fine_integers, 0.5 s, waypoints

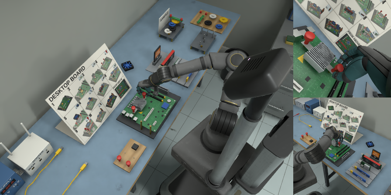R 472 86 74, -2 -2 -100, 94 35 -3, 25, tips 13 21 104, 20 58 106, 5 58 105. Base. Camera -167 651 1157, 45 -41 -79, -67 -74 0
47245,8646,7416,-17876,-25718,423,2468,1331,2062,10448,2028,5798,10555,483,5783,10531,0,0,0

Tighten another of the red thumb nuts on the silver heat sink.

47528,8659,7616,1009,-31356,86,2467,1398,2010,10467,2028,5816,10554,482,5758,10527,6,8,-1
